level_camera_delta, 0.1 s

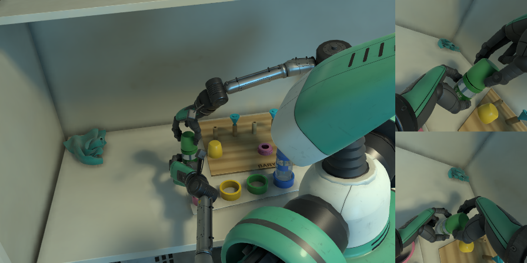R -78 728 999, -1 100 2, -83 -2 56, 42, tips 15 17 124, 24 73 125, 6 74 125, -10 43 56, -22 42 51. L -81 815 1002, 25 33 91, 96 -1 -26, 45, tips 16 -12 124, 23 -71 125, 8 -73 125, -10 -43 56, -22 -42 51. Base. Camera 883, -4 57 82, 100 6 0

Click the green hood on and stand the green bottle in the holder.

R499501500500500500485t501522495i498490498m500490497r500500500l501500500 L499507500499500500485t501453485i498521494m498523491r500500500l500500500 B500500500
